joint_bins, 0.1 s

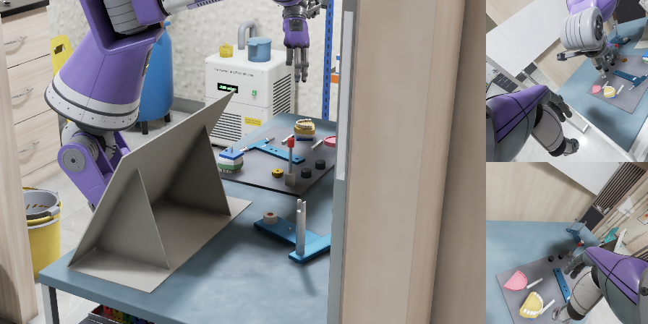R joints 129 -1 -112 86 101 -106 166, 448 4 193, 0 0 -100, 8 -100 0, 63, tips 15 9 125, 24 88 126, 6 88 125, -10 40 66. L joints 83 72 -37 113 96 -79 -7, 448 265 292, 0 0 -100, -71 71 0, 39, tips 15 -20 124, 24 -73 125, 7 -74 126, -10 -41 66. Torso joints 467. Base. Camera 510 -1973 798, -10 91 -40, 99 11 0

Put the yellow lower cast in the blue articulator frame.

112 128 129 125 115 128 131 187 128 128 128 128 128 128 128 128 128 128 128 128 126 128 127 128 127 129 128 103 128 128 128 128 128 128 128 128 128 128 128 128 130 128 128 128
